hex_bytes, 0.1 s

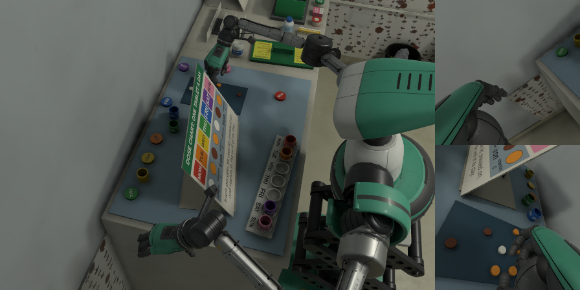R 32 1119 1185, 1 100 0, -54 1 -84, 16, tips 17 26 106, 17 69 108, 6 44 75, -10 40 66, -21 39 60. L -97 959 412, 0 100 0, 97 0 -25, 96, tips 15 12 123, 21 -106 124, 4 -106 125, -13 -107 122, -28 -104 102. Base. Camera 1172, 2 79 61, 100 -2 0

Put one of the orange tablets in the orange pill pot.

8057FB87F800800800D62800800800800800800800800800800800800800800800800800800800800800000800800800800800800800800800800800800800800800800800800
